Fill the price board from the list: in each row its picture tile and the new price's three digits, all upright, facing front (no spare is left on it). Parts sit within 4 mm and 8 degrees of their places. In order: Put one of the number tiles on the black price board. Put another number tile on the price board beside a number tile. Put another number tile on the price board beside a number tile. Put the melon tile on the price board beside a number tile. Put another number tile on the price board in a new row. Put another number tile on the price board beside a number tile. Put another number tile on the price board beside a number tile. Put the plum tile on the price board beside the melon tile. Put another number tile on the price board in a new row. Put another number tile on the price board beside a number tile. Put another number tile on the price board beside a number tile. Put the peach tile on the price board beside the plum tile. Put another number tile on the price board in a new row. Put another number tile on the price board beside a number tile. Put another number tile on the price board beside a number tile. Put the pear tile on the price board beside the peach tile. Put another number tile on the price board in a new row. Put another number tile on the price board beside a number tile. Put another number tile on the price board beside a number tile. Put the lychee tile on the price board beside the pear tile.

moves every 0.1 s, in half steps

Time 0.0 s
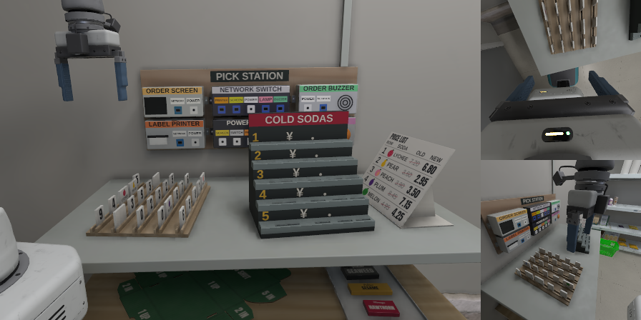C514 R426510418500600500599500485110e409418332

R500500500500500500460
R513502502498500501460
R531504505497502503460
R559508509496502501500
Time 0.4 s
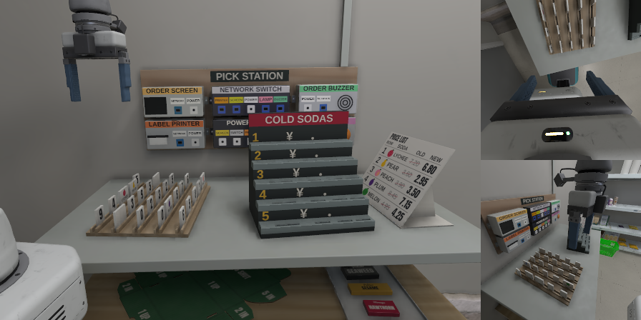C514 R430510418499600499599501485096e409418334

R583512512494504502460
R598514515493504504460
R607516515493504504460
R610516516491502502460
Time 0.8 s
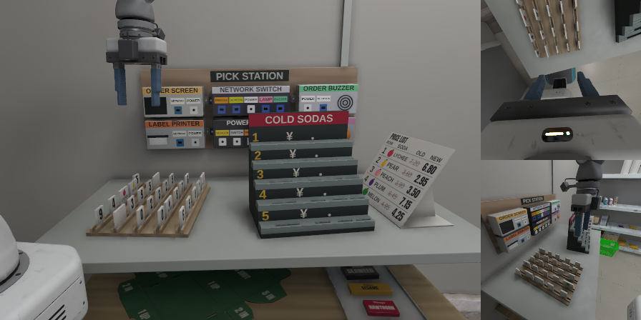C514 R450513421496600494598503482060e414418345

R610516516491504502460
R611516517493504504464
R611516517493504504500
R610514516493504504500
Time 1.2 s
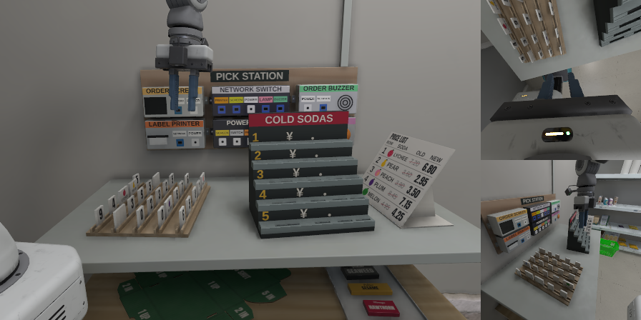C514 R472516424493599488598505479024e425421359

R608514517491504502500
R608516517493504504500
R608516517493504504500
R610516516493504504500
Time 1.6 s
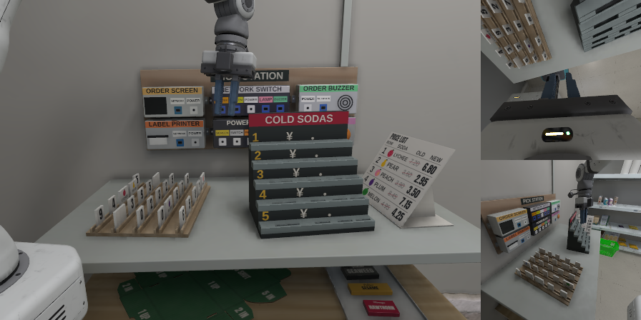C514 R494519427489598483597507476019e440429371

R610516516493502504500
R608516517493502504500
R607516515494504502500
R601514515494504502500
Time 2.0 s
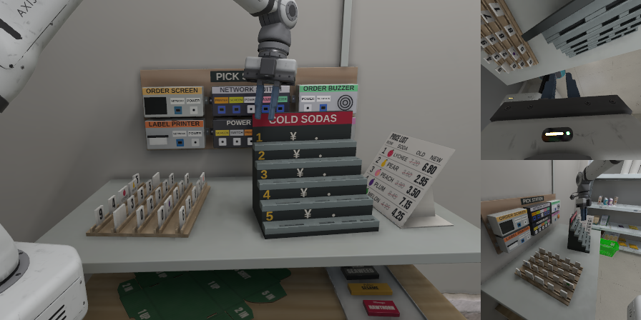C514 R516523430485597479596509474019e456441381

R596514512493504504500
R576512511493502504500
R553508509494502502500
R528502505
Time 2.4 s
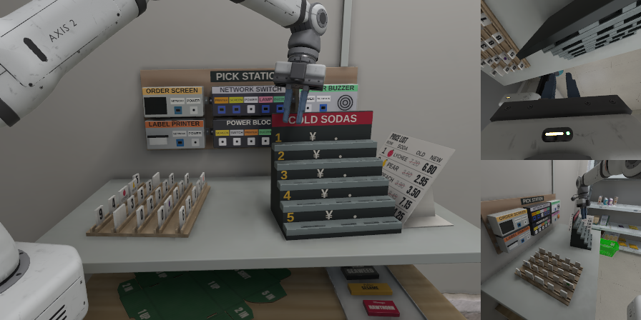C514 R530524432482595475595510471019e469455388

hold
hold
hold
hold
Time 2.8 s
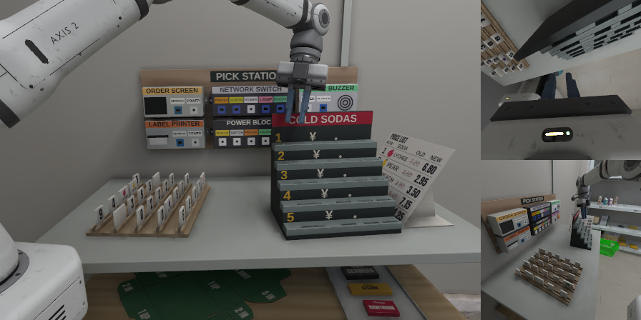C514 R531525432482595475595510471019e470456388

R480502502502498499500
R456506501505496496500
R426516504509494495500
R409530505510494494500
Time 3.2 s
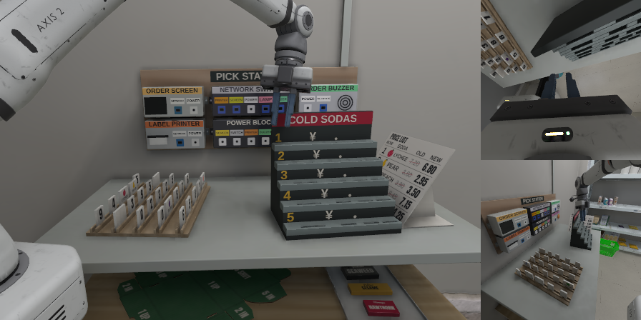C514 R520527433486596478596508475019e464449386

R402546506510492494500
R399554506510492494500
R400560505510492494500
R403564505510492494500
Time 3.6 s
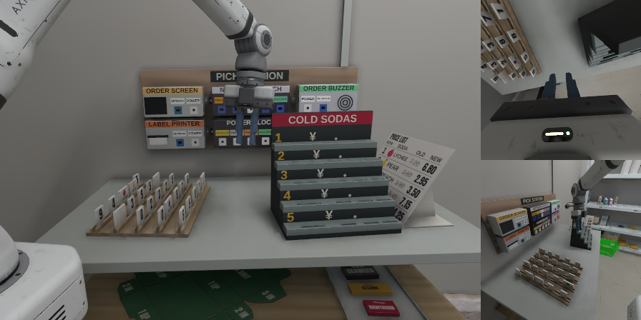C514 R500539434492598484598505481019e451439382

R407568507512490495500
R409572505512490495500
R412572506512492495500
R412572506512492495500
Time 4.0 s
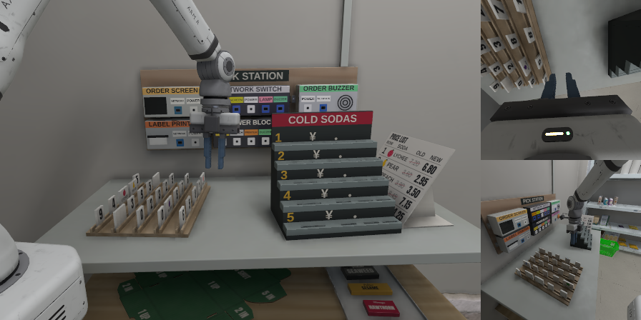C514 R482553435497600492599502487019e443435382

R417570506512492495500
R425564505510492496500
R443546505510494496500
R463530503507494496500
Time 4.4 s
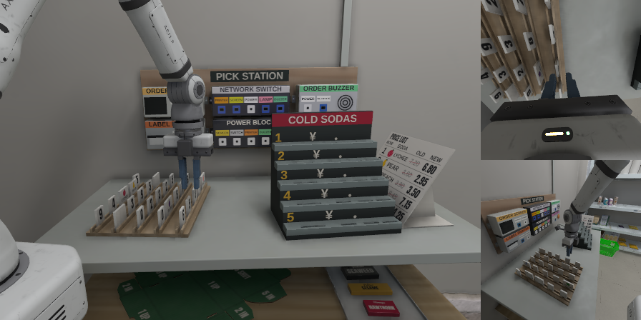C514 R468565437500600499600500492019e438435385

R482514500
hold
hold
hold
hold
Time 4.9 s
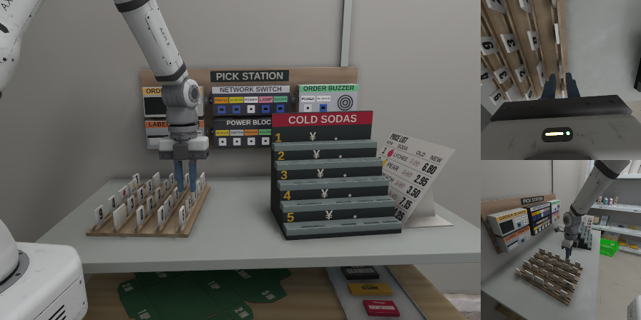C514 R466566437501600499600499494019e437435386

R501522502
R501544504501502502500
R501548504
R501534502
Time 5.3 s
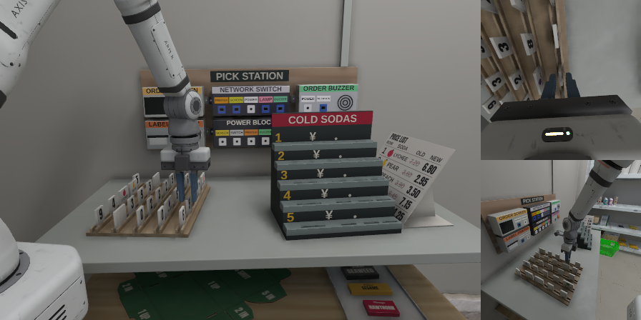C514 R467573437500600500600500493019e439438390

R499520498
R500510500
R500504500
hold
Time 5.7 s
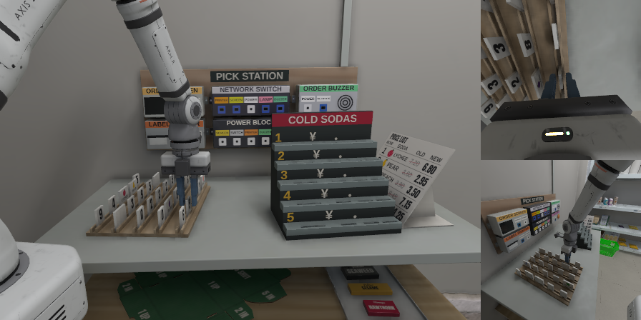C514 R467575437500600500600500493019e440440392

R500500500500500500481
R500500500
R500500500
hold
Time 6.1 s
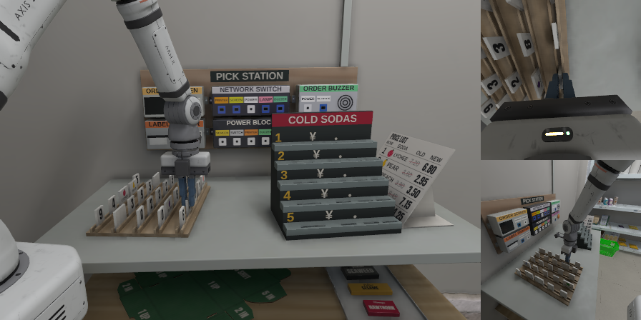C514 R467575437500600500600500493005e440440392

hold
hold
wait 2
R500480500
R503460495
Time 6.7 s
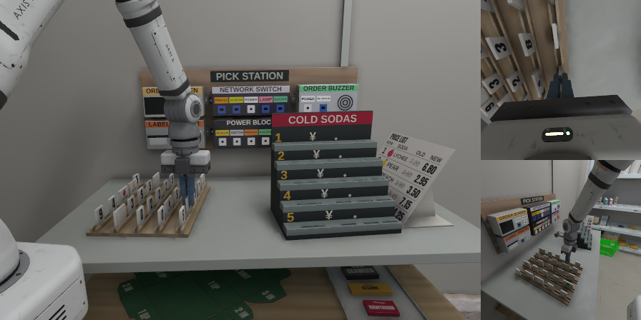C514 R467573437500600500600500493004e440439391

R516450473500508500500
R535452448500516500500
R562456440500526500500
R583460440500532500500
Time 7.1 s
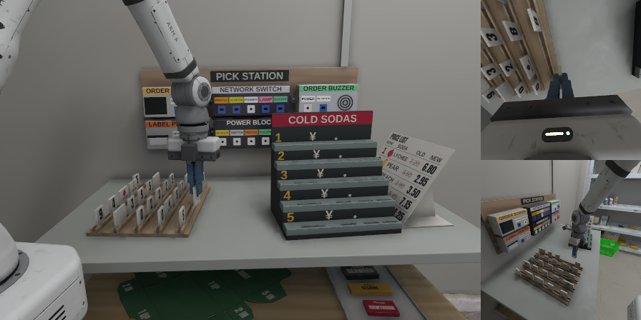C514 R475564428500600500598500480004e440433381

R598468448499536498500
R604474454499536498500
R607480462499534498500
R610484467500534500500
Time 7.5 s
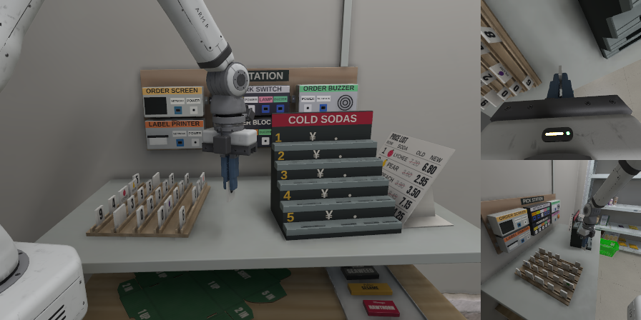C514 R496559419500600500590500456004e447433374

R611488472500536500500
R611490475499536498500
R612492476499536498500
R613494478500536500500
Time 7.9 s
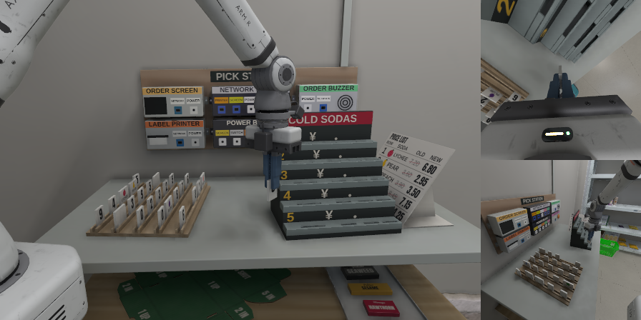C514 R519557413500600500576500435004e458438373

R615498482500536500500
R614500485499536498500
R614504488499534498500
R614506490502534499500
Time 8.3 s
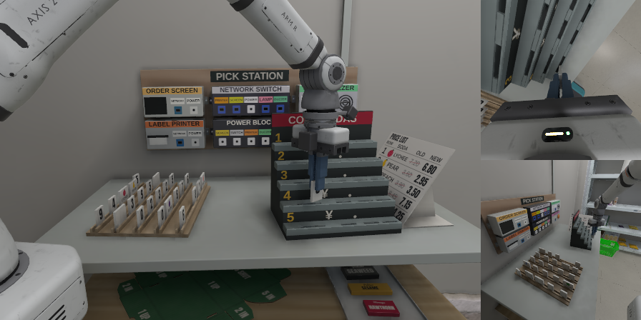C514 R542557410500600499558500418004e471447373

R615510495502536499500
R613514499502536499500
R613520504499536498500
R610524510499534498500
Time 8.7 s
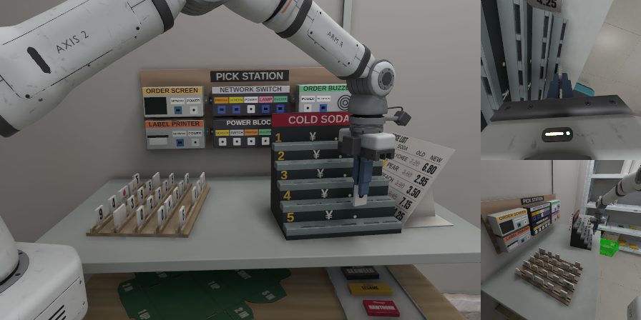C514 R565560410500600499535499406004e486464374

R601530518499534498500
R586534523502534499500
R561530521502530499500
R539522517502522499500
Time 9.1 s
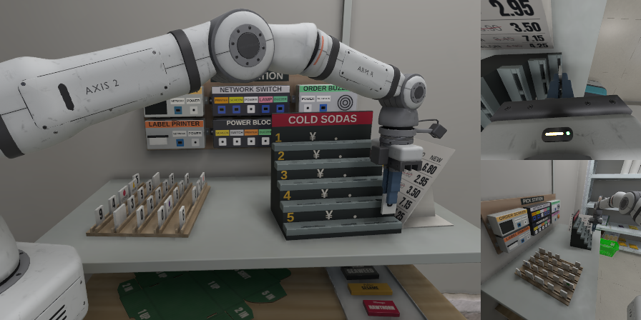C514 R581567413499600499513500401004e497488377

R518510511500512497500
hold
hold
R500498500
